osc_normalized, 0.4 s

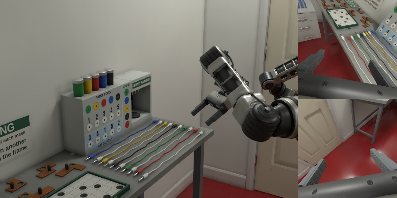R 461 -290 204, 0 -82 -58, -100 0 0, 110. L 460 188 204, -1 82 -57, 100 0 0, 110. Base. Camera -832 921 756, 89 -35 -31, -37 -93 0

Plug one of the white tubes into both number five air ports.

[0.004, 0.010, -0.001, 0.000, 0.000, 0.000, -1.00, -0.002, 0.004, 0.000, 0.000, 0.000, 0.000, -1.00, 0.039, -0.001, -0.014]
